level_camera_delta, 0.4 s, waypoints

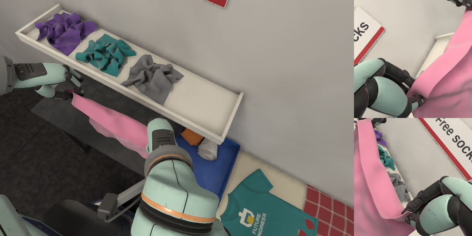R 0 364 132, -3 98 21, -6 -21 98, 0, tips 10 41 101, 17 43 104, 2 48 105. L -180 363 226, 17 98 12, -79 21 -58, 0, tips 14 -38 102, 20 -48 105, 3 -45 103. Base. Camera 1776, 10 89 45, 99 -12 0

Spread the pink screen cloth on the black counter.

R489498502500500499500t506519490i499483491m502490495 L489499503500500499500t502478488i496519491m501505497 B500500500
